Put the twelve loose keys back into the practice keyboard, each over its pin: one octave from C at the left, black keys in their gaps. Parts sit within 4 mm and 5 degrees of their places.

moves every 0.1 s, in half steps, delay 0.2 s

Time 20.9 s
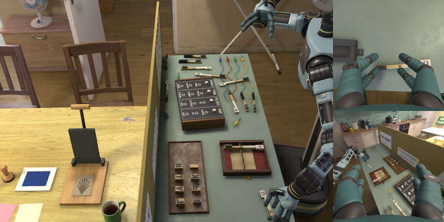C542 R594694598452539421416504554112t519434631i519566631m481566631r481434631e622729692 L589796428456590498494499600042t519529631i519471631m481471631r481529631e660760488

L504502493
hold
hold
L502498501
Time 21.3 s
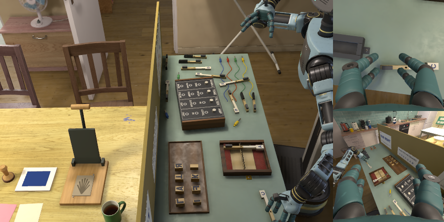C542 R594694598452539421416504554112t519434631i519566631m481566631r481434631e622729692 L590797425455589495490500600042t519529631i519471631m481471631r481529631e661761488

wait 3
L502508501
L501520498
L501532498
L501538498
L502534499
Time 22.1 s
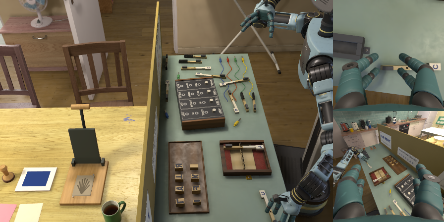C542 R594694598452539421416504554112t519434631i519566631m481566631r481434631e622729692 L590799425455589495490500600042t519529631i519471631m481471631r481529631e660761488

L502528501t500494500i500506500m500505500r500494500
L502518501t500488500i500512500m500511500r500488500
L501510502t500499500i500502500m500502500r500498500
Lt500495499i500508498m500508499r500492498
